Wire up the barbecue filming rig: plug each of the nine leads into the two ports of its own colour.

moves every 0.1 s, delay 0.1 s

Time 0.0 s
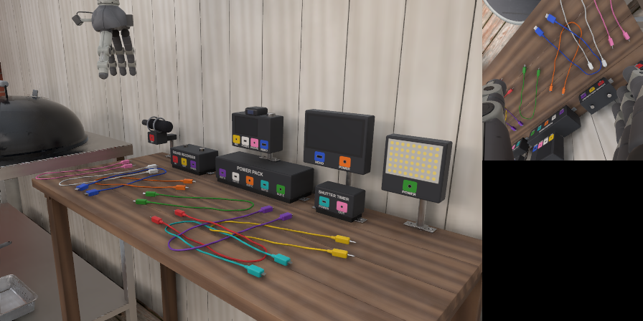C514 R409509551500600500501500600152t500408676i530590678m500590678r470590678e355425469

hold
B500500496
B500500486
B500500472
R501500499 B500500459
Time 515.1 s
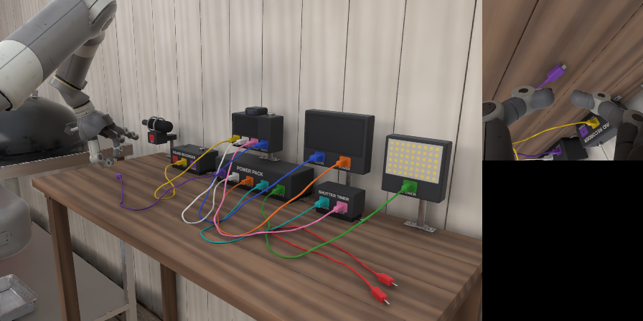C514 R398581567532591525512470595020t500477658i530625657m500521660r470623658e420474474

R503500499496466499500
R503499499497466498500e522502484
R502499499497466498500
R502500499497466498500
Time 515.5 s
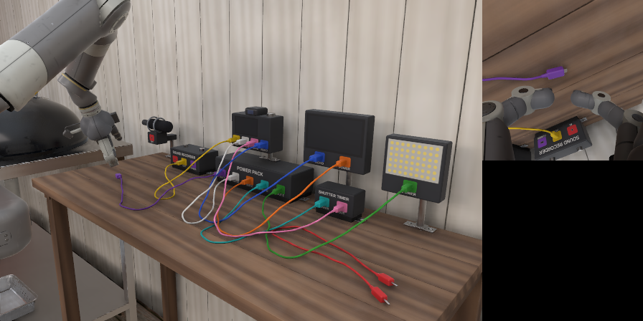C514 R398580567521592533467475591020t500477658i530625657m500521660r470623658e429474467

R501500499498466498500
R502499499499466497500e522510488
R503499499499466497500
R502500499499466497500
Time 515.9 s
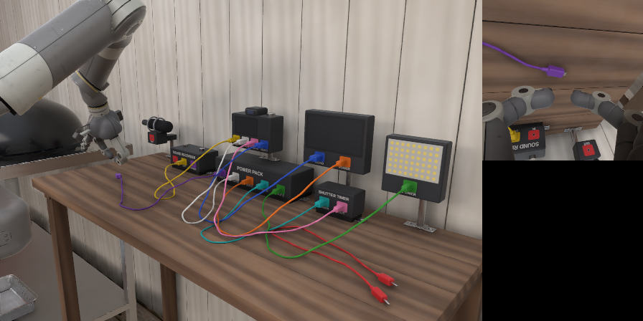C514 R399580566504593537420481557020t500477658i530625657m500521660r470623658e438477461

R502500499500466496500
R502499499500466496500e518518494
R503500499501466496500
R503501499501465497500
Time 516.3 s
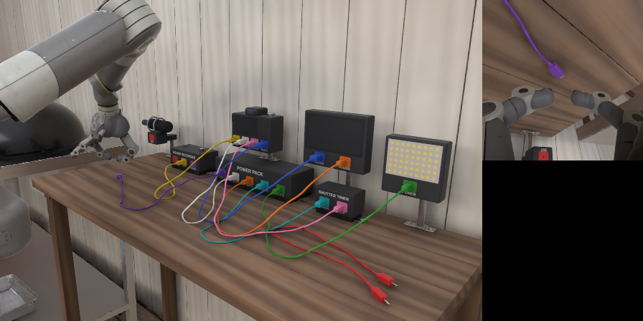C514 R399580566490593535401486509020t500477658i530625657m500521660r470623658e446483458

R503500499501465497500
R505501498502467497500e514521498
R504509498502477498500
R504518498501490499500
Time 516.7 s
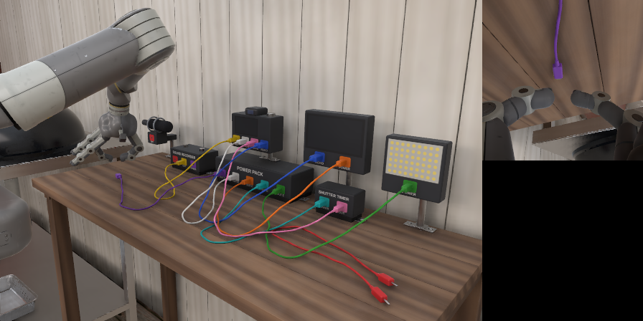C514 R401581565478593529409491459020t500477658i530625657m500521660r470623658e453492456

R502515500
hold
hold
hold
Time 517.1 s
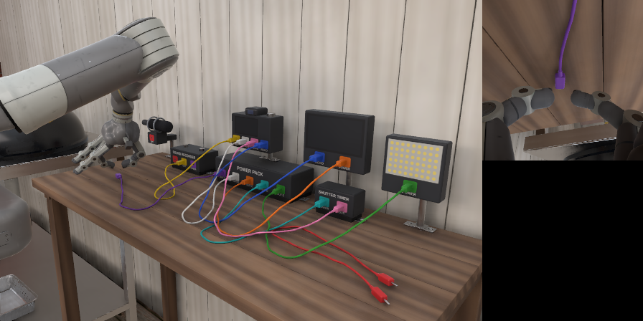C514 R402585565477593529411492455020t500477658i530625657m500521660r470623658e454496457

R500508500
R500516500500499500500
R500518500
R501517500
